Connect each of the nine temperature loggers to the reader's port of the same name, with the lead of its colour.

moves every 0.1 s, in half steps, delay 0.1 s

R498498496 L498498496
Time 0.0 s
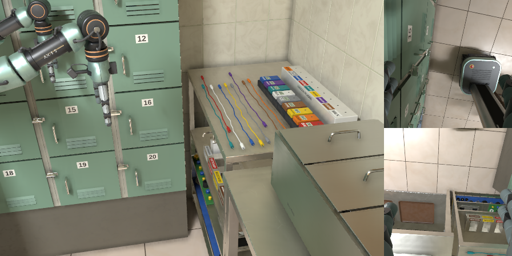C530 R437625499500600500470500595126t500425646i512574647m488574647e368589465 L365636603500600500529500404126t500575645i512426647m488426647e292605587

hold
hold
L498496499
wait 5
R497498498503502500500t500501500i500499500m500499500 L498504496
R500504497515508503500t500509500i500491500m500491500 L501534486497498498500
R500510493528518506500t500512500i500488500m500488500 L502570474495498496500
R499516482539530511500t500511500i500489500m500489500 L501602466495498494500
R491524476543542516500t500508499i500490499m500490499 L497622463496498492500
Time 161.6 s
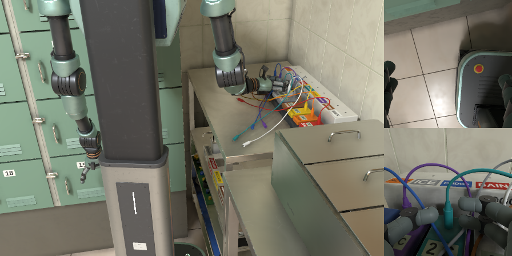C530 R597673654591509541541499409022t500480629i512519630m488521631e529626564 L393760599498599515599503490126t500575645i512426647m488426647e393628561

R466464482520500510500m500498500
R469464485548504526500m500496499
R470464483568506535500
R468462479578508540500m500497499
R461464471580508544500
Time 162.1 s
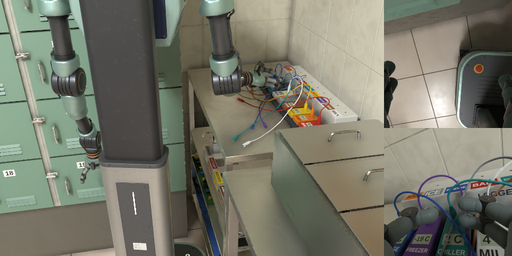C530 R589664650590512542536533413022t500480629i512519630m488520631e525628552 L393760599498599515599503490126t500575645i512426647m488426647e393628561

R457466464580510547500
R454474454579512548500
R454482448578516550500
R456492442576522551500
R460496436572526551500
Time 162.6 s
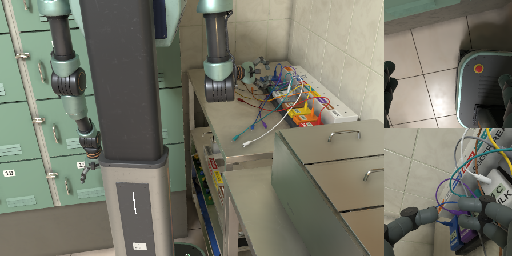C530 R577657640588520544499592460021t500480629i512519630m488519631e518627537 L393760599498599515599503490126t500575645i512426647m488426647e393628561

R465500429569532551500
R472504430566538549500
R475508429566546549500
R477508433562550548500
R475510432560554547500
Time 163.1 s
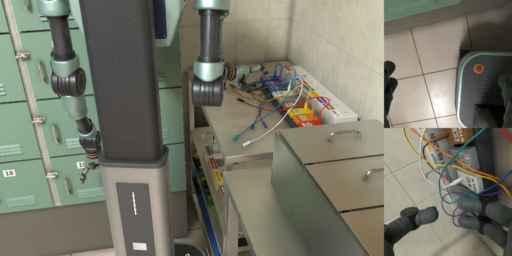C530 R568658621587536533454584529021t500480629i512519630m488519631e509624524 L393760599498599515599503490126t500575645i512426647m488426647e393628561

R477514433557556544500
R476516435557560544500
R474516438555562543500
R472516440552566541500
R470516440550568540500
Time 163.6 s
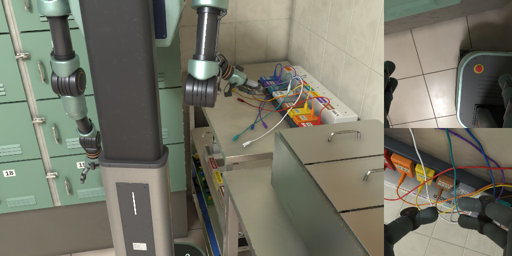C530 R561662603579560514462530587021t500480629i512519631m488519631e504620517 L393760599498599515599503490126t500575645i512426647m488426647e393628561

R468516446547570537500
R466514448545572536500
R466512448544574535500
R466512448541578532500
R468512452536578529500
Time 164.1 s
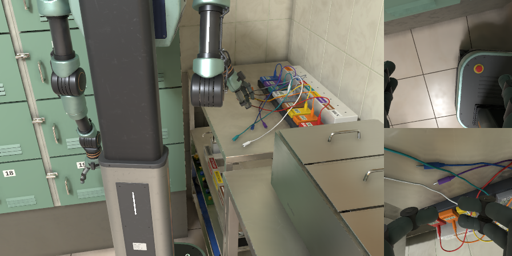C530 R551667588557582500524484596021t500480629i512519631m488519631e510617509 L393760599498599515599503490126t500575645i512426647m488426647e393628561

R469510455535578526500
R472510460532576524500
R477512463526572522500
R478514466522572521500
R479516467522574521500
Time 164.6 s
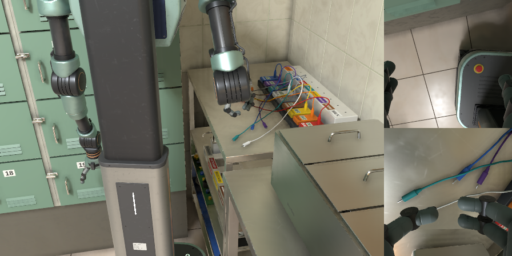C530 R543671576533594495583473548021t500480629i512519631m488519631e527609500 L393760599498599515599503490126t500575645i512426647m488426647e393628561

R483516470517576520500
R483516470515576521500
R483516473512576521500
R485516474509578522500
R487512478504570518500
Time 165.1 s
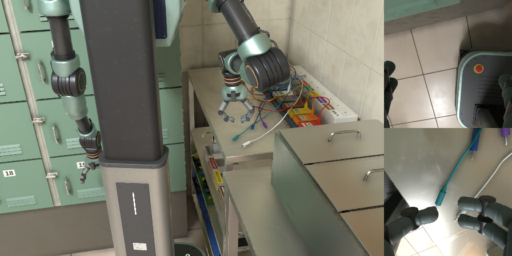C530 R537675567510599494597489478021t500480629i512519631m488519631e550596497 L393760599498599515599503490126t500575645i512426647m488426647e393628561

R489510482501562516500
R493506490500540510500
R496500495499516504500
R498498499
R499498502500500500500
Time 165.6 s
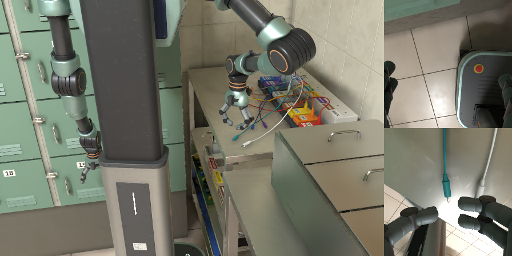C530 R535678563496600494579499438021t500480629i512519631m488519631e563586500 L393760599498599515599503490126t500575645i512426647m488426647e393628561

R499500502
R506524509502494501500
R515556521502486501500
R513562520502488501500
R504546511
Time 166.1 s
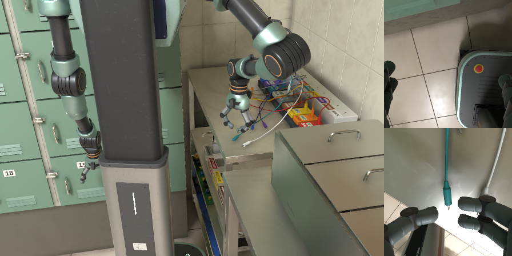C530 R537686566496600494582500443021t500480629i512519631m488519631e555595500 L393760599498599515599503490126t500575645i512426647m488426647e393628561

R500526503
R498514499
R498508499
hold
hold
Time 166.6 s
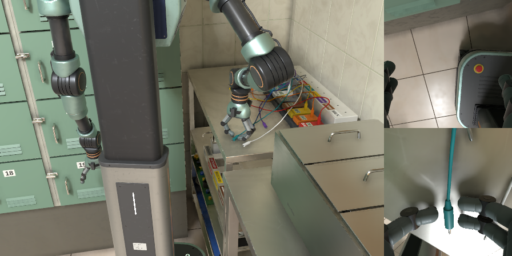C530 R537691567495600495583501444021t500480629i512519631m488519631e551598500 L393760599498599515599503490126t500575645i512426647m488426647e393628561

Rt500501500i500498500m500498500
Rt500504500i500495500m500495500
hold
Rt500504500i500495500m500495500
Rt500503500i500495500m500495500
Rt500503500i500495500m500495500
